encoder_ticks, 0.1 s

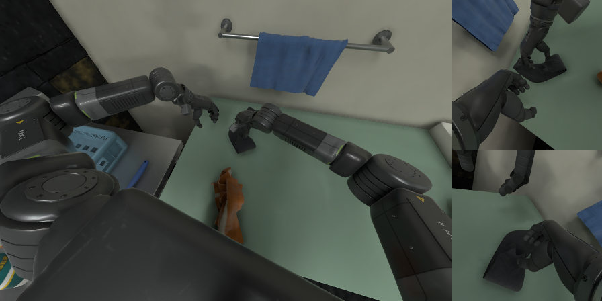R joints 72 2 -87 76 45 -51 38, 508 171 64, 8 8 -99, 69 71 11, 44, tips 15 18 125, 21 76 125, 4 76 125, -13 77 122, -27 79 110. L joints 56 76 -58 117 76 -53 7, 432 298 132, 0 0 -100, -84 54 0, 46, tips 15 -16 124, 21 -77 125, 4 -77 125, -13 -78 121, -28 -80 109. Torso joints 300. Base. Head 26 54. Camera 74 35 578, 49 25 -83, 43 -90 -1
2866,2074,1061,2916,2559,1473,2478,44,15,18,125,21,76,125,4,76,125,-13,77,122,-27,79,110,2680,2916,1383,3381,2918,1443,2126,46,15,-16,124,21,-77,125,4,-77,125,-13,-78,121,-28,-80,109,300,0,0,2048,2341,2667

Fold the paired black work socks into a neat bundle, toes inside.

2857,2129,1048,3010,2535,1447,2519,43,15,17,125,21,76,125,4,76,125,-13,76,122,-28,78,110,2680,2917,1383,3381,2920,1442,2126,46,15,-16,124,21,-77,125,4,-77,125,-13,-77,122,-28,-80,109,299,0,0,2048,2341,2667
